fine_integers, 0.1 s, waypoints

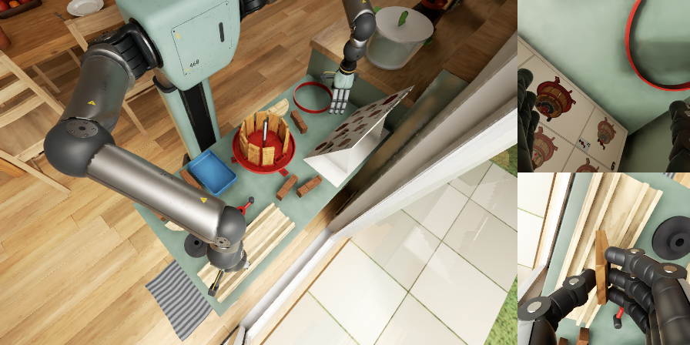R 616 -354 170, -3 -1 -100, -89 -46 4, 7, tips 0 -14 145, 23 10 146, 0 10 147, -23 9 147. L 425 421 135, 0 1 -100, -67 74 0, 126, tips 0 76 145, 23 -74 147, 0 -74 147, -23 -74 147. Base. Camera 722 -365 912, -31 33 -89, 70 71 2
61564,-35405,16981,26579,-16242,-377,677,0,-1444,14504,2303,1007,14645,0,1003,14662,-2303,876,14686,42457,42109,13537,-11208,29283,69,12610,0,7574,14486,2303,-7403,14656,0,-7404,14656,-2303,-7404,14655,0,0,0

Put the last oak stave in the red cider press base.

59635,-30331,17603,28863,-11766,-225,0,0,-452,14112,2303,522,14451,0,616,14487,-2303,318,14483,42520,42099,13513,-11057,29335,-58,12610,0,7574,14486,2303,-7403,14656,0,-7404,14656,-2303,-7404,14656,79,31,-2
